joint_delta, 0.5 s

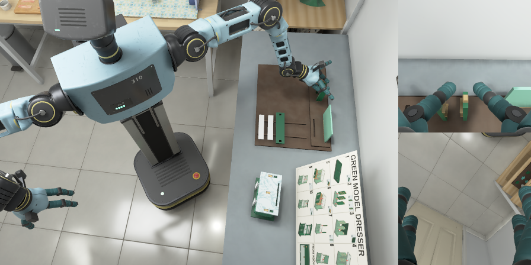R joints 46 102 -26 131 -70 99 125, 315 -354 438, 0 0 -100, 0 100 0, 112, tips 19 -66 131, 19 66 131, -19 66 131, -19 -66 131. L joints 25 94 -100 79 -34 -44 -96, 259 779 169, 51 74 -43, 82 -57 0, 112, tips 18 92 115, 19 -92 115, -19 -18 131, -19 18 131. Torso joints 862. Base. Camera 673 15 1261, -40 13 -91, 46 88 -7

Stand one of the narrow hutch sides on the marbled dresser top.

R500499500500500500500500 L490456492454495490524500t500500500i500500500m500500500r500500500 B500500500
